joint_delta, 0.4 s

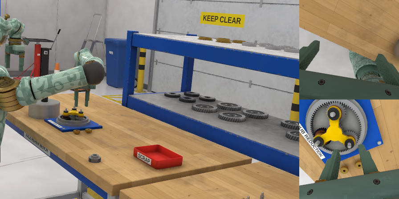R joints 131 41 -100 103 -107 113 -40, 519 -188 107, -1 0 -100, 89 -45 -1, 36. L joints 148 56 -107 94 164 -135 88, 511 338 198, 0 1 -100, 0 -100 -1, 110. Torso joints 177. Base. Camera -782 -1636 537, 76 62 -19, 64 -76 9

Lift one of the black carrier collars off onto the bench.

R464505498519485464530500 B500500500
